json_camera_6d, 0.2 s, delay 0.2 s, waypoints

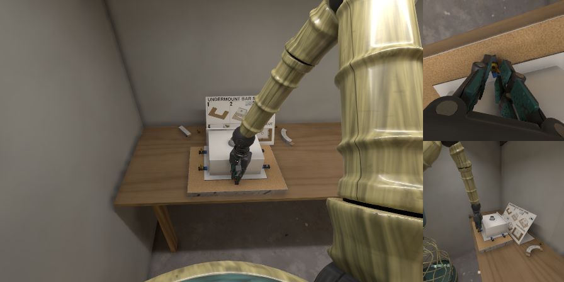R 122 157 841, 0 75 66, -86 -34 38, 17. Base. Head -19 41. Camera 1609, 0 -75 -66
{"arm": {"position": [0.122, 0.157, 0.841], "rotation": [-0.510, 0.569, -0.646, -0.860, -0.340, 0.380], "gripper": 0.017}, "base": [0.000, 0.000, 0.000], "head": [-0.329, 0.720]}

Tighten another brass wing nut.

{"arm": {"position": [0.122, 0.157, 0.842], "rotation": [-0.037, 0.660, -0.751, -0.999, -0.028, 0.024], "gripper": 0.018}, "base": [0.000, 0.000, -0.001], "head": [-0.321, 0.729]}
